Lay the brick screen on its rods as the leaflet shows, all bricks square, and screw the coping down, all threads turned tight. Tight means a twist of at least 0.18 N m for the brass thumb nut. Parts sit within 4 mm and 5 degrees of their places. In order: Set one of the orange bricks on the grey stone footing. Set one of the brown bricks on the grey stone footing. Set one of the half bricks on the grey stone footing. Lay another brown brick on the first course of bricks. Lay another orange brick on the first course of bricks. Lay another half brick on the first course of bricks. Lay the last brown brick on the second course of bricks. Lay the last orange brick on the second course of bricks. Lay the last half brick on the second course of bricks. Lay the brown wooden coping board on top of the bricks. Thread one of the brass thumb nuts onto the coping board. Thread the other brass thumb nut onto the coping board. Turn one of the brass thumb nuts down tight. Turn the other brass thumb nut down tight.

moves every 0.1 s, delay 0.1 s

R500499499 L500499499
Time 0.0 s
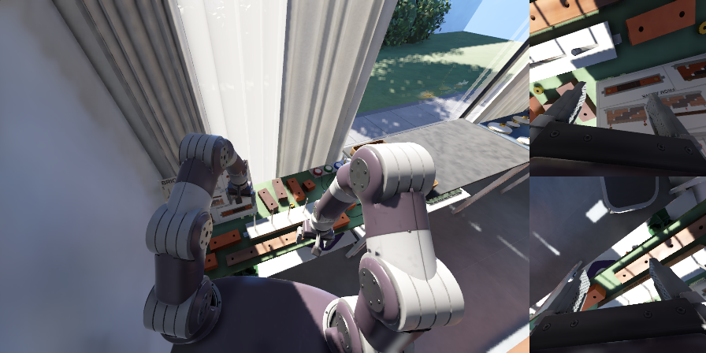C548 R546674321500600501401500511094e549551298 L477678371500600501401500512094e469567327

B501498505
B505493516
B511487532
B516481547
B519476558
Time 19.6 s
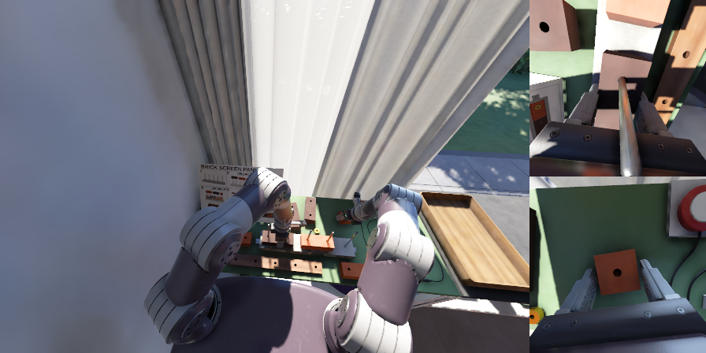C548 R607716372498593537600499508068e591603318 L521709340502600500490501401055e502588318

R499499499500500500460
R499499499500500500490 L499499499
R499493499500500500490 L499491498
R498480498500499500490 L498478498
R497464495500496500500 L498462498
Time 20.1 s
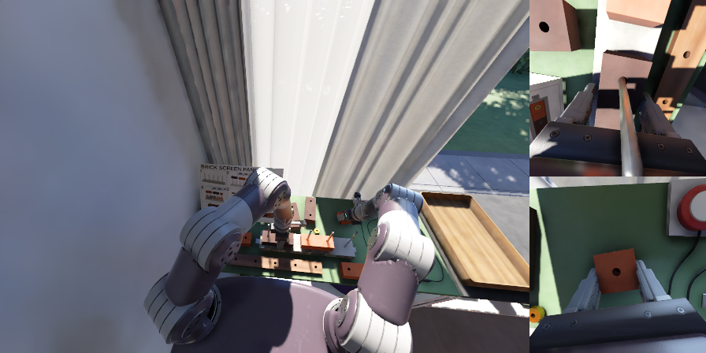C548 R607715371497593537600500508055e591602318 L521709340501600500490500401068e502587318

R496450490500491500500 L498449498
R494444483500484500500 L500443501500503501500
R491445476500476500500 L503443506500509501500
R489447471500470500500 L509453516500520501500
R489448469500467500500 L516468526499533501500
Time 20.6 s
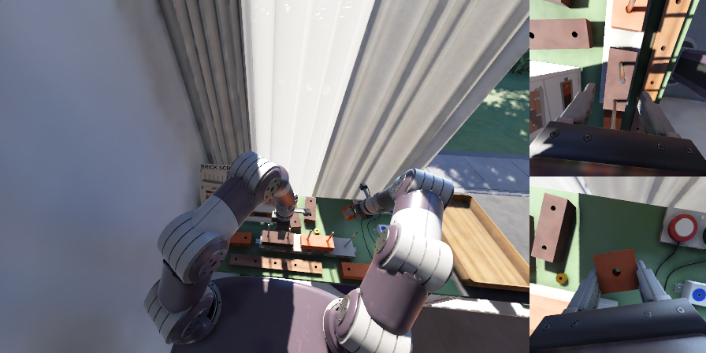C548 R605691365489593535595499531055e591580312 L522683341501600501484501401068e496567311

R489450467499466500500 L520483534499543501500
R489452465499465500500 L523494539500548500500
R489459464499463500500 L524504541500550500500
R488470462499462501500 L524512541501551500500
R489483463499464501500 L522523536501546499500
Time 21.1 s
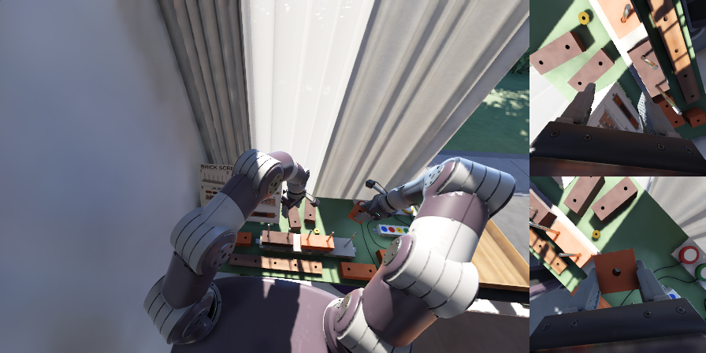C548 R599667348471593522558498581055e588561298 L533675359500600500419500441068e499573317

R491492467500468500500 L517535528501536499500
R493500475500475500500 L510546518501523499500
R495507484499485500500 L504553507501510499500
R496508492499493500500 L500550501
R498504497500497500500 L499540499
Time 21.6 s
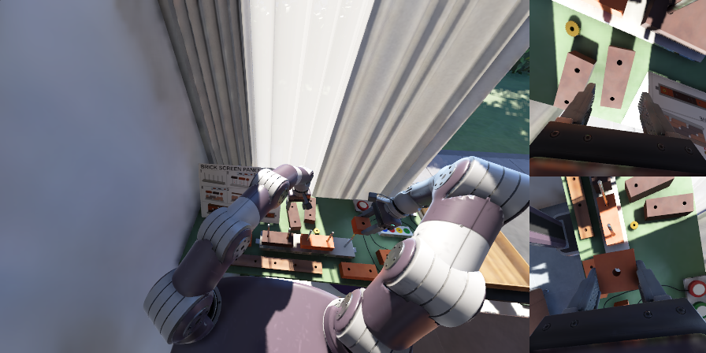C548 R595664334464593505512499599055e587558295 L541695372500600500400500493068e505599326

L499524499
L499510498
hold
hold
hold
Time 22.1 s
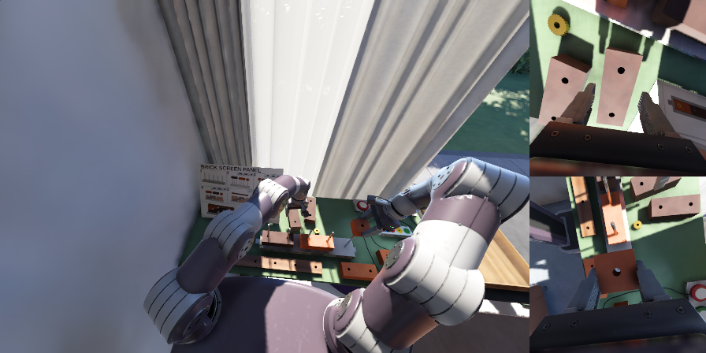C548 R595666333464593504509499600055e588559295 L541707372500600500400500493068e506608327

R499505499500500501500
R499513499
R500520499
R499526499
R499534499
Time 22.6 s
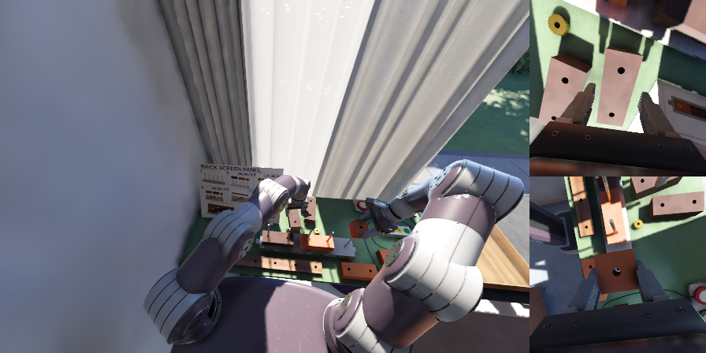C548 R595670333463593504509500600055e590563298 L541707372500600501400500493068e506608327

R499539499 L498500499
R499542498 L498506499
R499543498 L499512499
R499542499 L499515499
R499540499 L499515499
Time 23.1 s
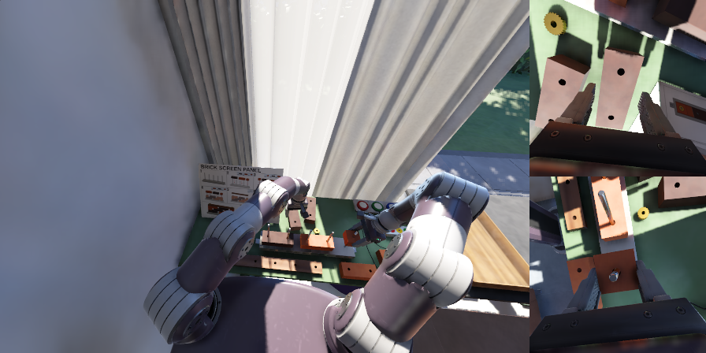C548 R595693333463593503509500600055e596579305 L541709372500600501400500493068e506611327

R499533499 L499515499
R499523499 L499513499
R499511499 L499508499
hold
R498499499501499500500
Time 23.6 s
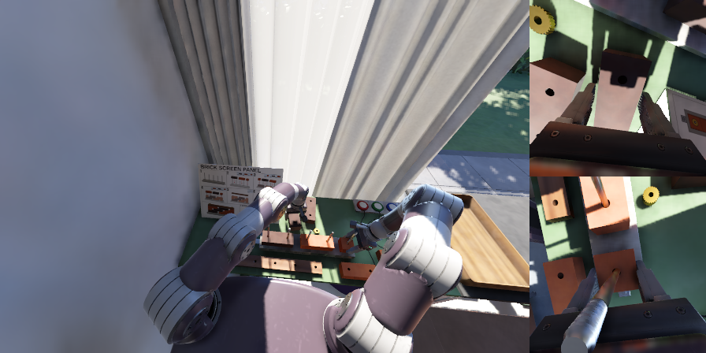C548 R595709333463593503509500600055e599591308 L541717372500600501400500493068e506618327

R498499499
hold
R499500500500501500513 L499499499500501500460
L499499499500501500460
L499498499500500500460
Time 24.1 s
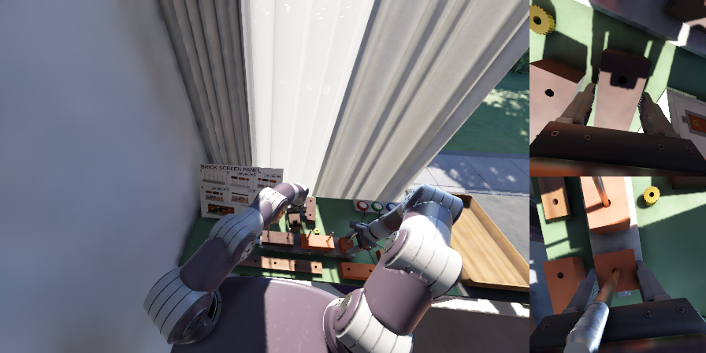C548 R596709333464593503509500600068e599592308 L541717372500600501400500493060e506618327

L499498499500500500490
R499496499 L499498499500500500490
R499485498 L499498499500500500490
R499472498500499500500 L499496499
R498457498 L498486499500499500500
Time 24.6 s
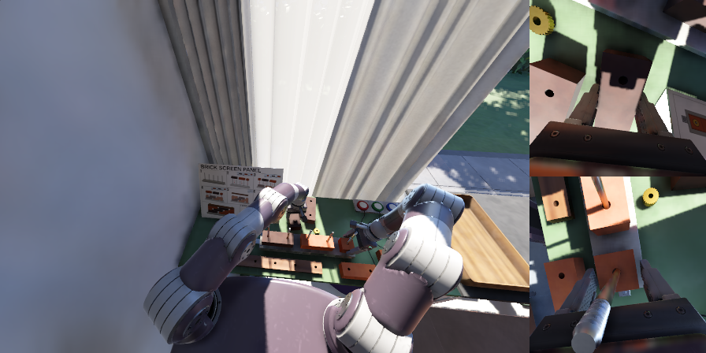C548 R595706333464593504509500600068e599590307 L541717372500600501400500493055e506618327

R498447499 L499471499501498499500
R498441499500500500500 L501455496501496499500
R499442497 L504443492500492500500
R500450492499500496500 L509439486500484500500
R502462484499500491500 L515442480500477500500
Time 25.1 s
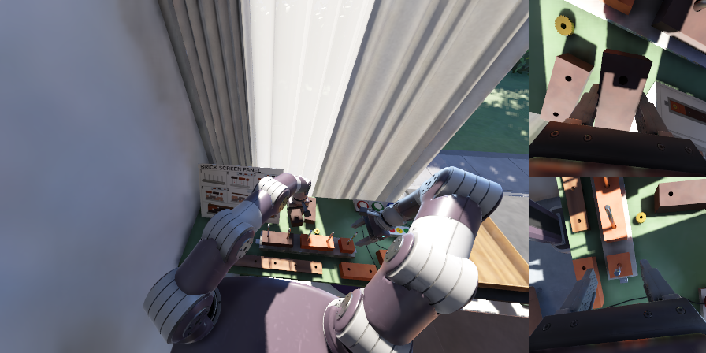C548 R595683332464593504509499600068e592568300 L541704371501600501401501489055e506602325

R505478470498499483500 L519449474500470500500
R508494458497499476500 L522454470500464500500
R507512456498500478500 L521460467500462500500
R505528460499500485500 L516465466500461500500
R503543469499499493500 L504474466500461500500
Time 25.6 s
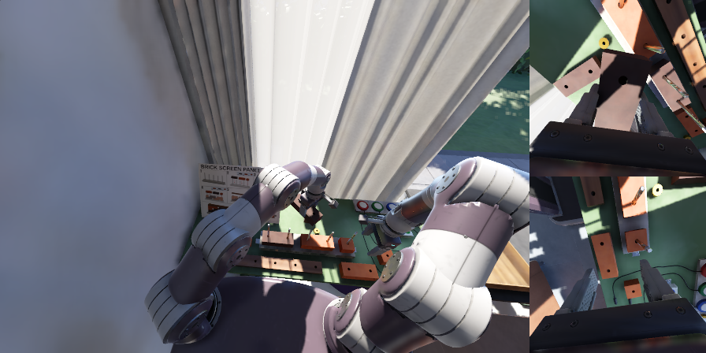C548 R599672317494600502508498600068e582553289 L552676357501600501424501435055e509581315

R501552480 L490482466500462500500
R499556489 L478490468499465500500
R498553496 L473496472499470500500
R497542498 L478503480500480501500
R498530498 L487507488500489501500
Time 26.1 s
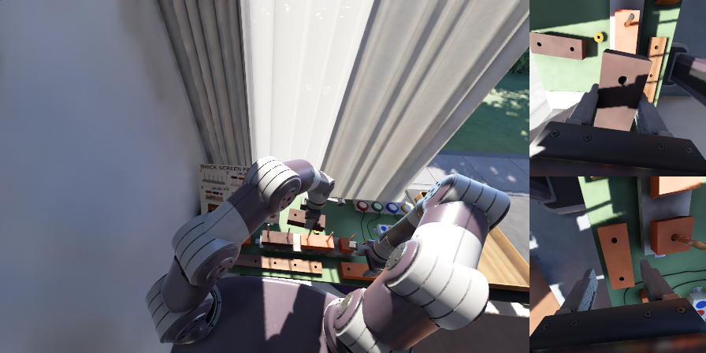C548 R600698308500600501507499600068e592572297 L546669341501600501480501402055e504567305

R499516498 L495505494
L498501498
L499498499500500500500
hold
L499498499
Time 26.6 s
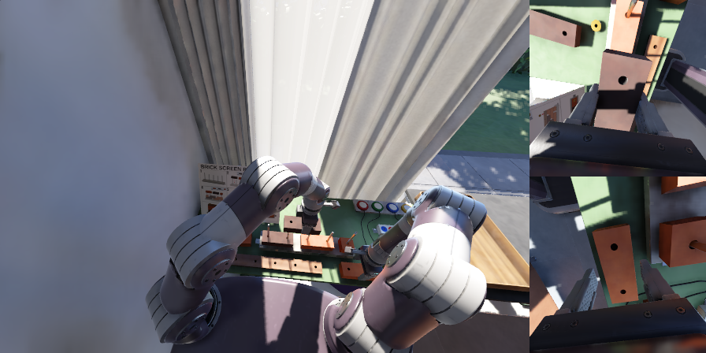C548 R600707307500600501507499600068e593580298 L543671338500600500490500401055e504566305

L499504499500500499500
L500511499500499499500
L499516499500499499500
R499500499 L499518499
R499505499 L498525499
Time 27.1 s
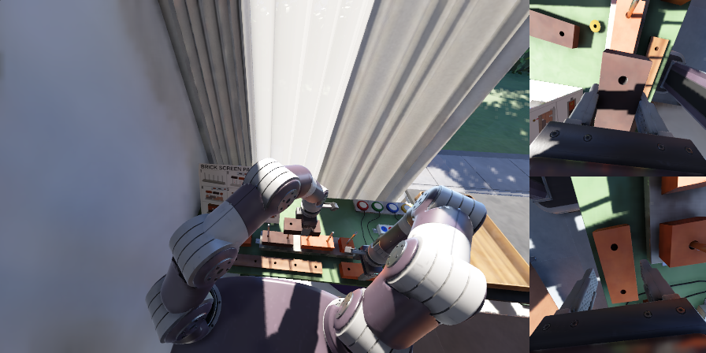C548 R600707307500600501507499600068e593580298 L544676338502600500491500400055e505569306

R499511499 L499532499
R499515499 L498536499
R499515500 L498534499
R499514499 L499527499
R499512498 L499518498
